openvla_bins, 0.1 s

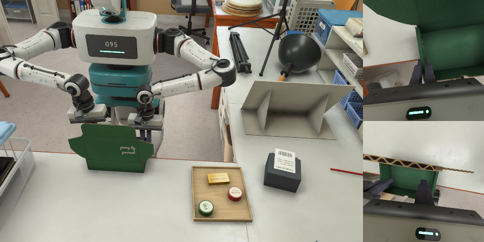R -317 86 1119, 11 79 60, -99 6 11, 0. L -145 126 1193, -4 86 50, -100 -6 1, 9. Base. Camera 871, 4 -78 -62

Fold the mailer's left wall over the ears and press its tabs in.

137 128 127 129 135 117 0 128 128 128 128 128 128 10 128 128 128
